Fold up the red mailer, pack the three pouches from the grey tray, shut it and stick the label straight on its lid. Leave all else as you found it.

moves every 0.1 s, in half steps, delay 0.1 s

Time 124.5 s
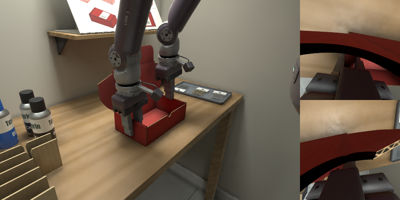C525 R520572413508599510564487575000e554461390 L491586374504600504564495577032e509466345

L487510489484500516500
L487508487491500508490
L487510487491500508490
L492510491491500508490
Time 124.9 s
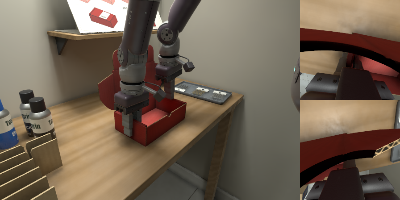C525 R520572413508599510564487575000e554461390 L489586373497600496564505576024e511467348

L492510493494498506490
L497512497494498506491
L498510499494500504492
L498510499495500503493
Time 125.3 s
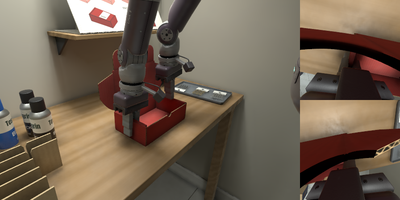C525 R520572413508599510564487575000e554461390 L488586372496600495564506577014e511467348

L498510499495500503493
R501516496 L498510499495500503493
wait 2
L498510499494500504509
hold
L498514499
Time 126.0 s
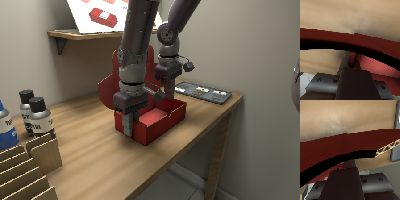C525 R520572413508599511564487575000e554461390 L488586372496600496564506576014e511467348

L500514500497500501509
L500516500
L500514500498498499509
hold
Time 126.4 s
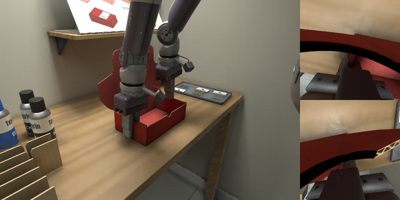C525 R520572413508599511564487575000e554461390 L488588372495600494564508576016e511469349

hold
hold
hold
L500504500499500502514
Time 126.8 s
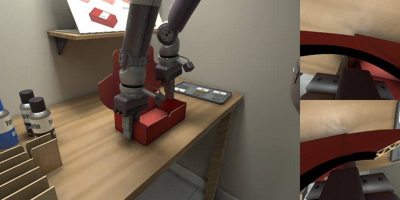C525 R520572413508599510564487575000e554461390 L488588372495600493564508577016e511469349

hold
hold
L500500500
L500482500503500497500
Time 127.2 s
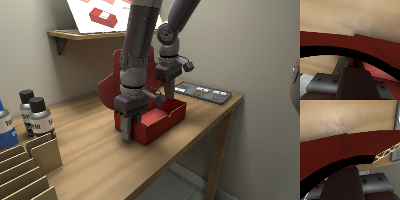C525 R520572413508599510564487575000e554461390 L488589372494600493564509577030e512470349

L502452501511500491500
L502428501512500489500
L500416500
L502430501497500501482
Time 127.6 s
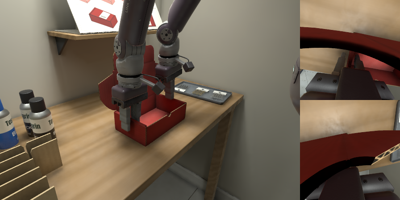C525 R520572413508599510564487575000e554461390 L488578372499600500564501577030e511462346

L504462501486500510500
L501488503484500511479
L499504504
L500516500
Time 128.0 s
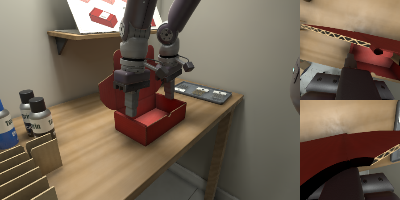C525 R520572413508599510564487575000e554461390 L489571373494599492564510576000e515455347

L501522498
L498522499
L498524499
L498526499
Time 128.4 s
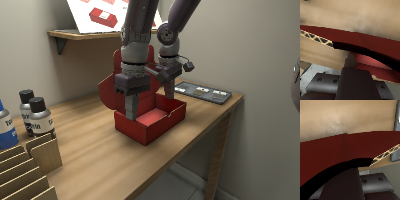C525 R520572413508599510564487575000e554461390 L489574373493599492564510576000e515457347

L498522499
hold
hold
R501490496 L499494497
R503464499498502499510 L497468497500500500510
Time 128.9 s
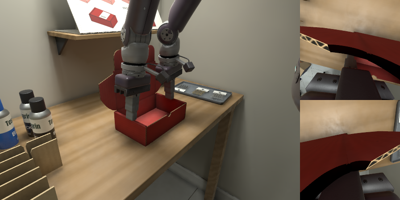C525 R520572413508599510564487575000e554461390 L489574373493599492564511576000e515458347

R512444514501514503508 L489444484502500501508
R532444532503532505511 L480438464502502501510
R553470555506554506500 L462468437500504500500
R565498578508572507515 L443500418498504499513
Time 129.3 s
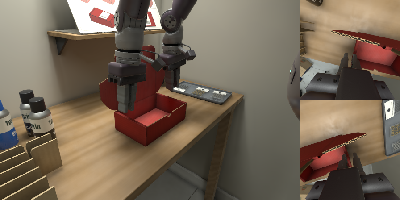C525 R524562418507599510576488564021e558453391 L485564368493599493565510576020e515449343

R567516585511580506500 L439518417
R565520583513582506514 L447518430499502502500
R567518579512584508500 L462512443499502502500
R569518579512582508514 L476506458
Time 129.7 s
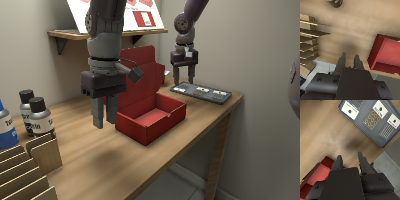C525 R538565436509599513599490510050e565453401 L473567352494599492566510574028e506449334

R566518581512578508500 L490504480
R566520581511574506506 L498502493500500500503
R558518572509560505500
R548514558507544504500
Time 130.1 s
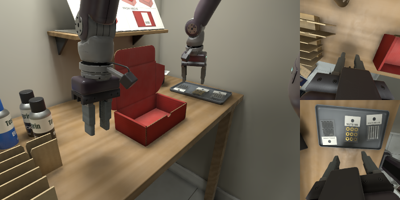C525 R552569453511598514589497455070e573457412 L471568348494600492566510574031e503450330

R535508541506528502500
R525504527504516501500
R512502514
R503500503502502501503
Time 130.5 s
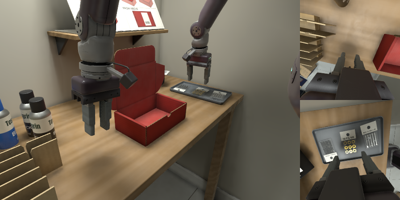C525 R559571461511598514579500439070e578461417 L471568348494599492566510574031e504450330

hold
hold
hold
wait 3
R503498499
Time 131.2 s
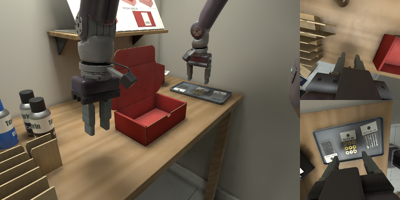C525 R559571461511598515579500439073e578461418 L471568348494599492566510574031e503450330

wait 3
R511520506
R521540513
R524554516
R518554514 L501498498
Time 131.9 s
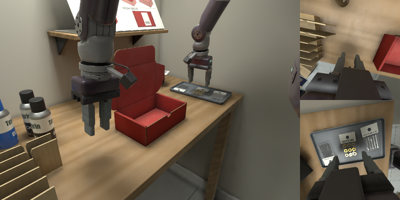C525 R561576463511598515579500439073e579464420 L471568348494599492566510574031e503450330

R513544511
R506530506
R504514501
hold
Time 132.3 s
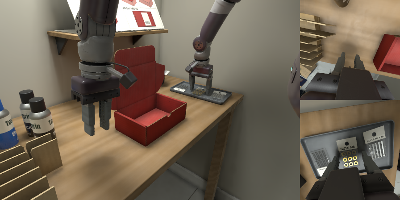C525 R564585466511598515579500439073e579473423 L471568348494599492566510574031e503450330

hold
R501500498500500500497
R501500498
R501498498500500500497
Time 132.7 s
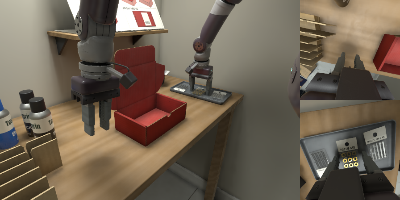C525 R564586466511598515579500439070e579474423 L471568348494599492566510574031e503450330

hold
R501498498500500500497
hold
R501498498500500500497
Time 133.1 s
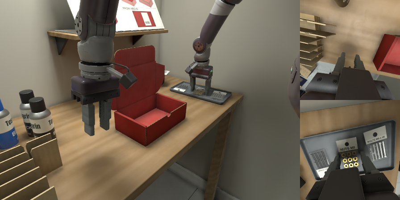C525 R564586466511598515579500439064e579474423 L471568348494599492566510574031e503450330

hold
R501498498502500501497
hold
R503498499500500500497
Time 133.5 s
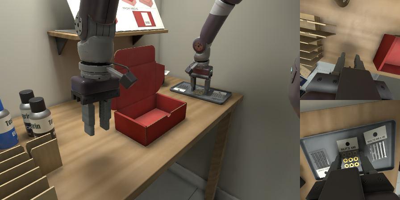C525 R564586466511598515579500439058e579474423 L471568348494599492566510574031e503450330

hold
hold
R501498498
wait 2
R492472485500494500500
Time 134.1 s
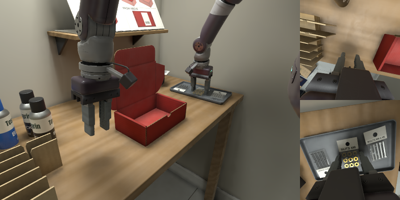C525 R564586466511598515579500439058e579474423 L471568348494599492566510574031e503450330

R483448469499488497500
R466438444497478497500
R450442421492466497500
R441454405491458497500
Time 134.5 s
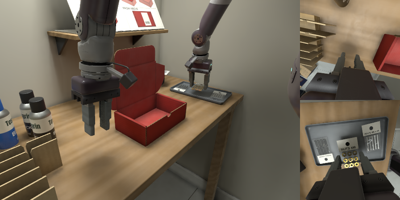C525 R558577457511598515586498449058e577465418 L471568348494599492566510574031e503450330

R436462399489452496500
R435466397488446498500
R435468397487442500500
R435470397489440501500
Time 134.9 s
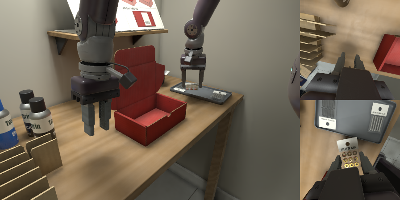C525 R545569436508599512598494484058e570455406 L471568348494599492566510574031e503450330

R433472398492440504500
R428476398496440505500
R426480400499440508500
R420488404501442509500
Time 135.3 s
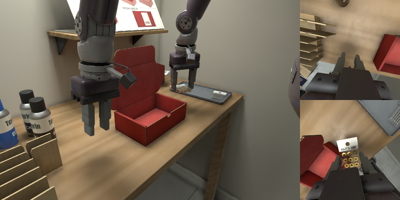C525 R530564415502599511596495527058e563449393 L471568347494599492566510574031e503450330

R416496409504444508500
R412504416506448508500
R411510424504454508500
R421512434503462505500
